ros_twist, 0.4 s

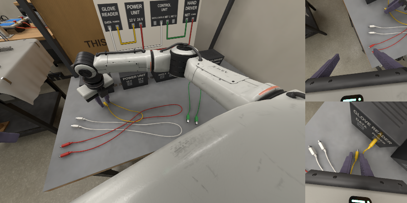R 546 32 26, 24 10 -97, 37 -93 0, 26. L 435 326 172, 24 -11 -97, -42 -91 0, 128. Base. Head -29 52. Camera 136 -36 456, 54 -29 -79, -48 -88 0

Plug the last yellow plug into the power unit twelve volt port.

right_twist: {linear: {x: -0.001, y: 0.000, z: -0.028}, angular: {x: 0.00, y: 0.00, z: 0.00}}
right_gripper: {position: 0.026}
left_twist: {linear: {x: 0.000, y: 0.000, z: 0.000}, angular: {x: 0.00, y: 0.00, z: 0.00}}
left_gripper: {position: 0.128}
cmd_vel: {linear: {x: 0.000, y: 0.000}, angular: {z: 0.000}}
head: {pan: 0.00, tilt: 0.00}
